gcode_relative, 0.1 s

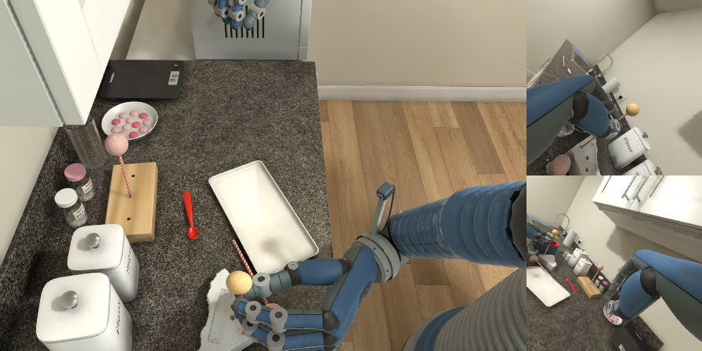R 817 -509 272, 35 36 -86, 61 61 50, 26, tips 26 49 198, 37 101 200, 7 101 199, -22 101 194. L 783 128 170, 100 0 -6, 0 -100 -9, 1, tips 27 -62 199, 37 -89 200, 8 -87 199, -22 -84 194. Camera 756 445 862, 1 -64 -77, -100 -1 0

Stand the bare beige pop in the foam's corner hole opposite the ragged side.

T1 G91 G1 X0.0 Y0.0 Z0.0 A0.0 B0.0 C0.0 S25.6
T2 G91 G1 X-0.3 Y0.0 Z-0.7 A0.0 B0.0 C0.0 S0.1
